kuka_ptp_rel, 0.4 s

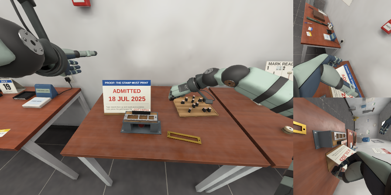R joints 141 52 56 99 37 -35 -126, 536 -188 154, 55 5 -83, -8 100 1, 4, tips 13 28 104, 13 52 105, 5 37 53, -9 36 47. L joints 170 31 69 109 81 -6 93, 477 159 381, 86 -46 -22, -34 -84 42, 81, tips 13 10 103, 18 -89 104, 3 -89 105, -11 -90 102. Torso joints 529. Base. Camera 139 -9 475, 79 -8 -61, -10 -100 0

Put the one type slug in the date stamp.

R: PTP_REL {A1 2.33, A2 -15.02, A3 -5.00, A4 -10.35, A5 1.21, A6 -23.72, A7 -18.43}
R: GRIP(0.0)
